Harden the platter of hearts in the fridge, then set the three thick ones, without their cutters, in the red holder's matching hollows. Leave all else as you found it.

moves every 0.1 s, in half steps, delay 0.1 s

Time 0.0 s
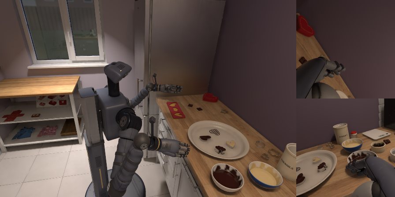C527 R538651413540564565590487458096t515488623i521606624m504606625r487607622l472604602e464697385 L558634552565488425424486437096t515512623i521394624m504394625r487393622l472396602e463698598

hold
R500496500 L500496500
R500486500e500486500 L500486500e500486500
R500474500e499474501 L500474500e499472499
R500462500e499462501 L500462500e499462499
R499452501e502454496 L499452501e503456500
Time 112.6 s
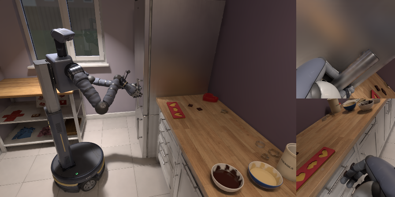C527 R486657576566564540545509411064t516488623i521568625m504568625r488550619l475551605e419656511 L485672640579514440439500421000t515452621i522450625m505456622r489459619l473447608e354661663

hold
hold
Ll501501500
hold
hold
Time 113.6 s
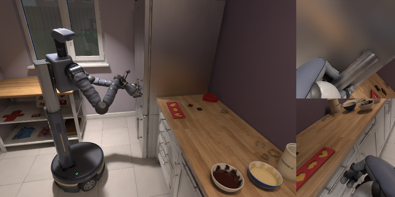C527 R486657576566564540545509411064t516488623i521568625m504568625r488550619l475551605e419656511 L485672640579514440439500421000t515452621i522450625m505456622r489459619l473446609e354661663

hold
hold
Ll500502500
hold
hold
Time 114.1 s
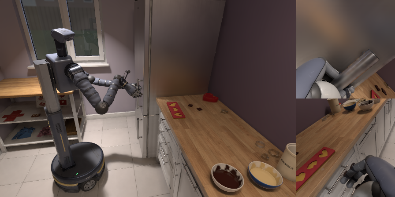C527 R486657576566564540545509411064t516488623i521568625m504568625r488550619l475551605e419656511 L485672640579514440439500421000t515452621i522450625m505456622r489459619l473446609e354661663

Ll501503499
hold
hold
hold
hold
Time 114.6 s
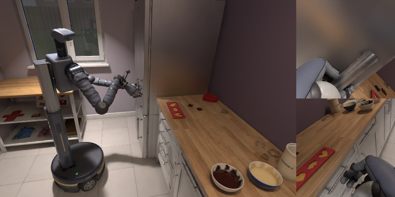C527 R486657576566564540545509411064t516488623i521568625m504568625r488550619l475551605e419656511 L485672640579514440439500421000t515452621i522450625m505456622r489459619l473447609e354661663

hold
hold
hold
hold
hold
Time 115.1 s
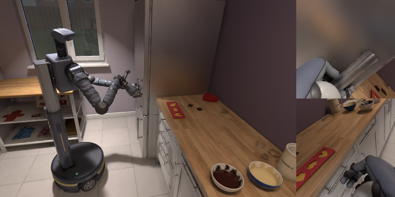C527 R486657576566564540545509411064t516488623i521568625m504568625r488550619l475551605e419656511 L485672640579514440439500421000t515452621i522450625m505456622r489459619l473447609e354661663

hold
hold
Lt508461470
hold
hold
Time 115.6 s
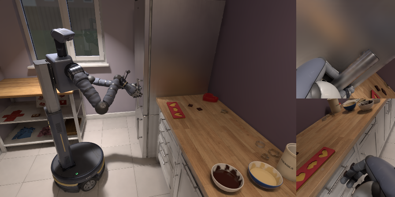C527 R486657576566564540545509411064t516488623i521568625m504568625r488550619l475551605e419656511 L485672640579514440439500421000t515452621i522450625m505456622r489459619l473447609e354661663

hold
hold
hold
hold
hold
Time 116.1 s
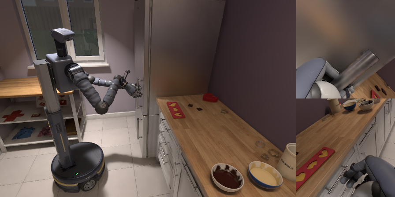C527 R486657576566564540545509411064t516488623i521568625m504568625r488550619l475551605e419656511 L485672640579514440439500421000t515452621i522450625m505456622r489459619l473447609e354661663

hold
hold
hold
hold
hold
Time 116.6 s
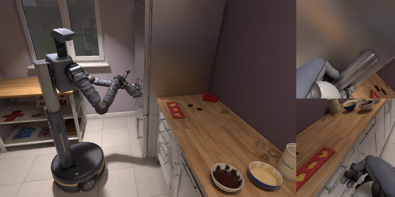C527 R486657576566564540545509411064t516488623i521568625m504568625r488550619l475551605e419656511 L485672640579514440439500421000t515452621i522450625m505456622r489459619l473447609e354661663

hold
hold
hold
hold
hold
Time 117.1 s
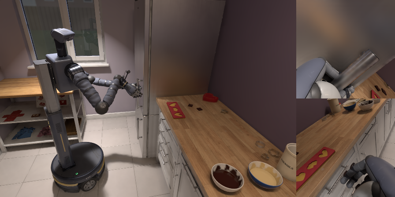C527 R486657576566564540545509411064t516488623i521568625m504568625r488550619l475551605e419656511 L485672640579514440439500421000t515452621i522450625m505456622r489459619l473447609e354661663

hold
Ll502503499
hold
hold
Ll501502499
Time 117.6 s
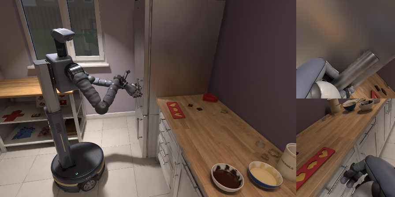C527 R486657576566564540545509411064t516488623i521568625m504568625r488550619l475551605e419656511 L485672640579514440439500421000t515452621i522450625m505456622r489459619l473447609e354661663

hold
hold
hold
hold
hold
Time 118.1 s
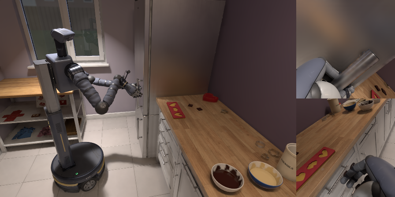C527 R486657576566564540545509411064t516488623i521568625m504568625r488550619l475551605e419656511 L485672640579514440439500421000t515452621i522450625m505456622r489459618l473447609e354661663

hold
hold
Ll500502500
hold
hold
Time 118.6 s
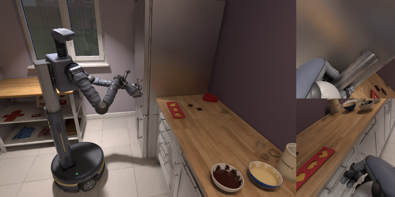C527 R486657576566564540545509411064t516488623i521568625m504568625r488550619l475551605e419656511 L485672640579514440439500421000t515452621i522450625m505456622r489459619l473447609e354661663

Ll501503499
Li495531482
Ll502504499
Li495531481l501503499
hold
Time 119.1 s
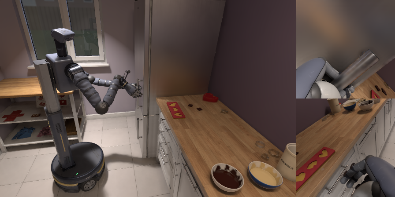C527 R486657576566564540545509411064t516488623i521568625m504568625r488550619l475551605e419656511 L485672640579514440439500421000t515452621i522450626m505456622r489459619l473447609e354661663

hold
hold
Li495530482
hold
hold
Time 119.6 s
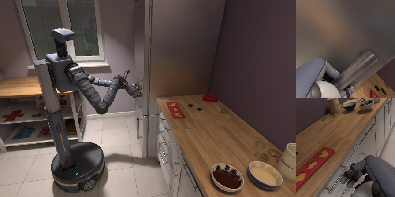C527 R486657576566564540545509411064t516488623i521568625m504568625r488550619l475551605e419656511 L485672640579514440439500421000t515452621i522451625m505456622r489459619l473447609e354661663

hold
hold
hold
hold
hold
